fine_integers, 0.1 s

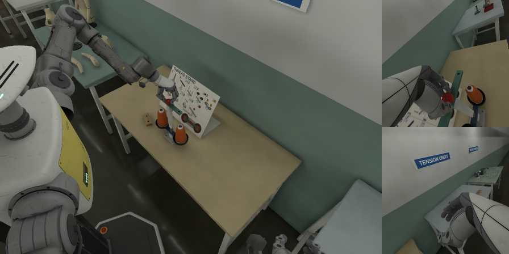R 564 -426 639, 51 57 -65, 74 -67 0, 36, tips 14 24 134, 26 77 136, 7 77 135, -11 43 71. L 510 422 326, 0 1 -100, -93 37 1, 20, tips 15 -31 134, 28 -66 135, 7 -68 134, -11 -46 60. Base. Camera 307 -472 1192, 22 60 -77, 94 -35 0
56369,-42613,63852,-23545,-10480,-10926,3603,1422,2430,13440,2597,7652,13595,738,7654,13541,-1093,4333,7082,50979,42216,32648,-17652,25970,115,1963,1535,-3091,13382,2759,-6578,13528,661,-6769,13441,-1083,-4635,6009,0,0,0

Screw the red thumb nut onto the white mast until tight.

56436,-42614,63829,-23550,-10482,-10916,3599,1428,2364,13442,2594,7657,13593,735,7622,13541,-1093,4332,7091,51034,42249,32592,-15691,27230,-67,495,1836,-6792,11781,2272,-4571,12737,577,-4979,12636,-1081,-4606,5988,-5,5,0
